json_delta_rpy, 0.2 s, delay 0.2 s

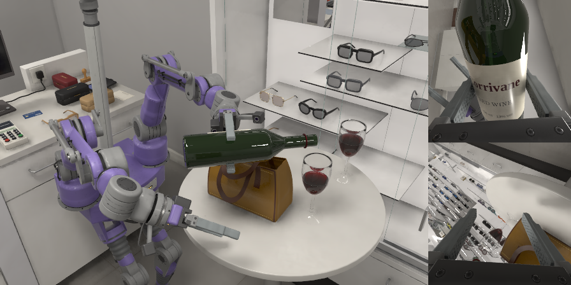R 725 -223 1186, 62 62 -48, -74 27 -61, 80. L 679 -149 1338, 70 -72 3, -1 3 100, 71. Camera 1143 -686 1803, -59 62 -53, 74 67 -3

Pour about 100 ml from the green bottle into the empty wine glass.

{"left": {"position": {"x": -0.3, "y": -0.5, "z": -0.3}, "rotation": {"roll": -0.2, "pitch": 0.2, "yaw": 0.0}, "grip": 0.77}}
